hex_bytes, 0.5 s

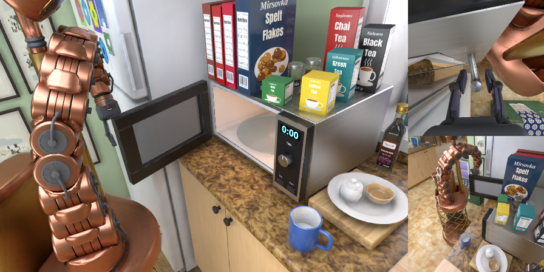R -340 487 825, 27 88 -38, -82 0 -58, 38. Camera 657, -5 52 86, 100 9 0

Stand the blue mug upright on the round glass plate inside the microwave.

7E27C75E98BC4895B7996
